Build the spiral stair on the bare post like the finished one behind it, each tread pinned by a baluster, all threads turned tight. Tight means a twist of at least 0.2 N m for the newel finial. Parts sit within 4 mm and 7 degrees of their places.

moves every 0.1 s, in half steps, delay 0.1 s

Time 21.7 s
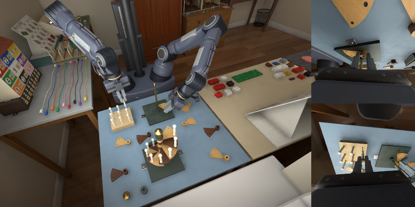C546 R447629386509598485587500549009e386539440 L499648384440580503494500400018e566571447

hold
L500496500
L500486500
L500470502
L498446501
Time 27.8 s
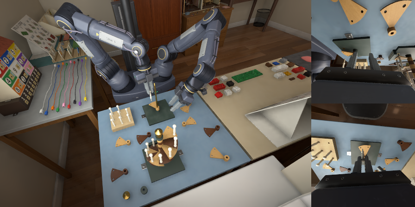C546 R483626397509599486587499549009e407540422 L510637377440580492513500401036e565566453

R515520506 L607508450500462500500
R500514502 L607508450500464498500
L608506448499464498500
L608504448499464498500
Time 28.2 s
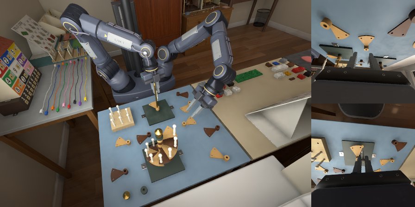C546 R489629398509599486587498549009e413540420 L532639366444580477539501408036e569569454

L607506450500464500500
L595506456500468500500
L579508464498474500500
L548512479499484498500
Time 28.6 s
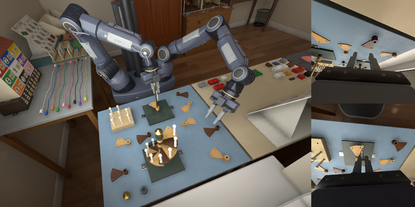C546 R489629398510599486587498549009e413540420 L553641356451580464560501420036e571573452

L521520491
L502514499
hold
L498498501
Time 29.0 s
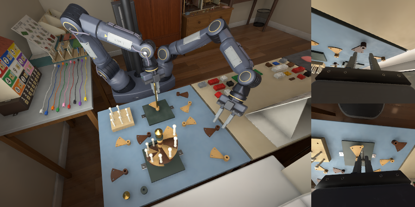C546 R489629398510599486587498549009e413540420 L560644352455580461565500424036e572576450

hold
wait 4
L496498501
hold
hold
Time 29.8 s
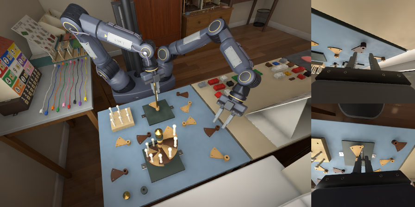C546 R489629398510599486587498549009e413540420 L560644352455580461565500424036e572576450

hold
R494502500 L498504501
R492502500 L498512501
R488504499 L498524501
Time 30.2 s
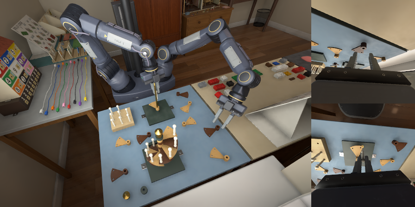C546 R489630398510599486587498549009e413540420 L560645352455580461565500424036e572576450

R488506499 L498530501
R490508500 L498526501
R496510501 L498516501500498500464
R503514503 L498506501
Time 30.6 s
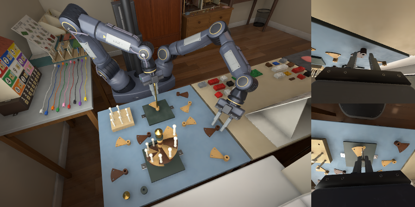C546 R487631398510599486587498549009e412540420 L560650352455580461565500424036e573578449

R507516504
R507516504
R504516501
R502516500
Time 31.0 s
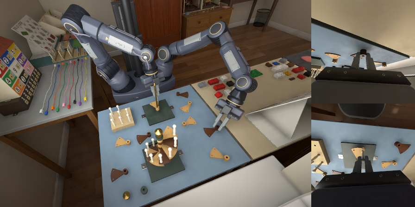C546 R489635398509599486587498549009e414541419 L560651353455580461566500425018e573579449

R500514502
R498508501
hold
L498486500
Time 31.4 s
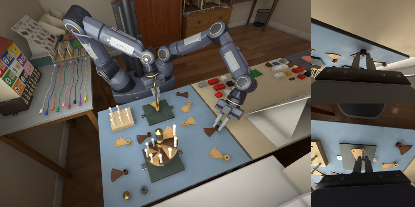C546 R489637398510599486587498549009e416541418 L560651353455580461566500425018e573579449

L498472500
L498452501
L498442501
L498446501
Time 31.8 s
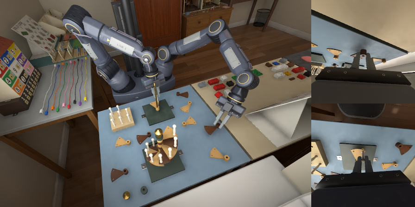C546 R489637398510599487587498549009e416541418 L560644352455580460566500425018e572577450

L498466501
L500484502
hold
hold
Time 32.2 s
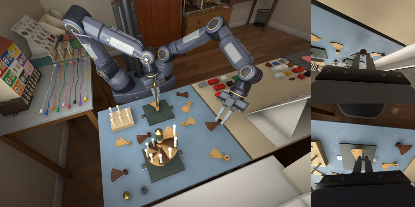C546 R489637398510599487587498549009e416541418 L560638353455580461566500425018e571574451

L498498500
R498500501500500500514
hold
L498498501
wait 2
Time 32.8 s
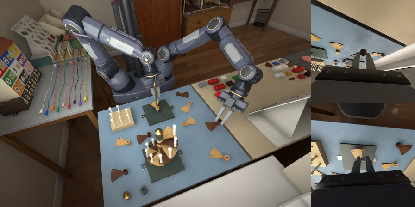C546 R489637398509599487587498549022e415541418 L560638352455580461566500425018e571574451

hold
L497496503500502500500
L488490505500504500500
L475480510500510500500
L450460520500518500500
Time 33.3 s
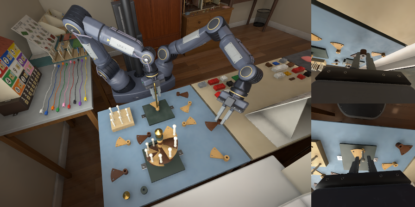C546 R489637398509599487587498549023e416541418 L559638353454580461565500424018e571573451

R498496500 L431444530500526500500
R498486500 L419436536500530500500
R494474499500498498500 L414432538500534500500
R478460490500490500500 L412430540500534500500
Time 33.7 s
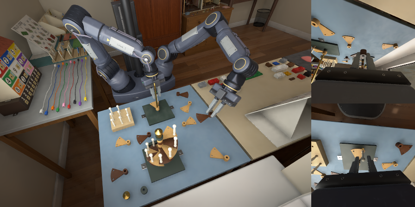C546 R489636398509599487587498549023e415541418 L547628358449580469552500414018e568568453

R454450476500480500503 L410428539500534500500
R433450465498472500500 L414432538500534500500
R420460456498468500500 L414432538502534500500e482486498
R411476451498466501500 L412430540502534500500
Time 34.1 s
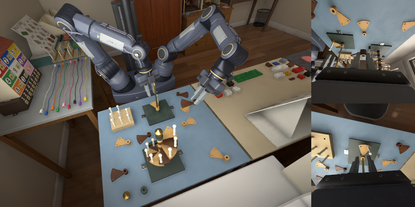C546 R481627394512599488581498559023e405540422 L529614366443580482530499405018e563562455

R410490449500466502500 L414430538500534500500
R409504451498466501500 L414434540500534502500
R411514451498468501500 L409440541500534502500
R424518458498472501500 L405452544500534500500
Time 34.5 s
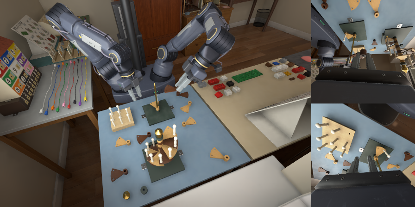C546 R463625383514598490565499576026e393540429 L512600374440580496506500400018e558558454

R440518467500478500500 L405468544500532500500
R464520481500486500500 L411486542500528500500
R485518494 L428502534500522500500
R498512501 L455514522500514500500
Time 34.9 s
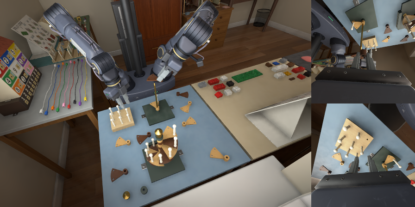C546 R450629376516598492552499586026e389540432 L493593383441580509484500401018e553556451

L483518510
L497514503
hold
hold
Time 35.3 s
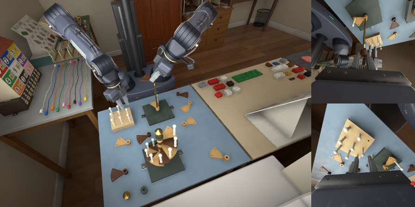C546 R450630376515598492551499586026e390540431 L487596385442580513478500403018e552556449

hold
hold
hold
L504500501
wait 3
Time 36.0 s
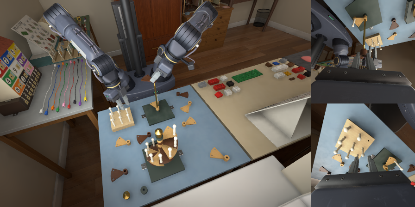C546 R450630376515598492551499586026e390540431 L487597385442580513478500403018e552556449

R500506502 L497506503
R500514502 L497514503
R500526502 L500522502
R500530502 L500526500
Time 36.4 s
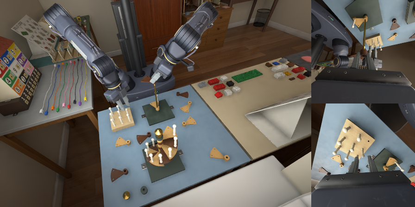C546 R450632376515598492551499586026e390540430 L487599385442580513478500403018e553556449

R500526502 L500534502
R498516501498500500474 L500544502
R498508501 L500560502
L500574502
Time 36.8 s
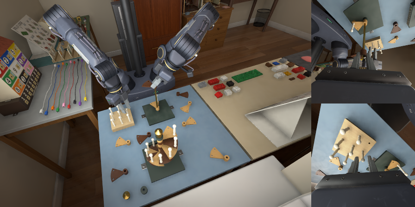C546 R450637376515598491551500586026e391541428 L487607385442580513478500403018e554558449

L500582502
L500584502
L500586502
L500582502
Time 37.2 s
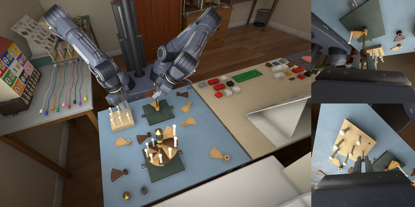C546 R450637376515598491551500586010e391541428 L487624385442580513478500403018e557562446

L500572502
R500496500 L500560502
R500490502 L500542502
R500480502 L500524502
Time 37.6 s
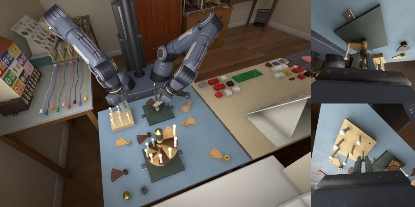C546 R450637376515598491551500586010e391541428 L487638385442580513478500403018e559567442

R500468502 L500510502500500500500
R500460502
R501466502
R501478502
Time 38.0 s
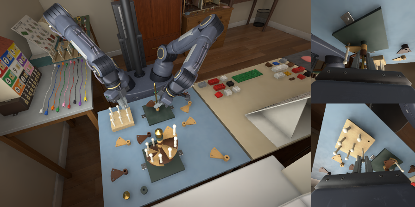C546 R450631376515598491551500586010e390540431 L487640385442580513478500403018e560568441

R500488500
hold
hold
hold
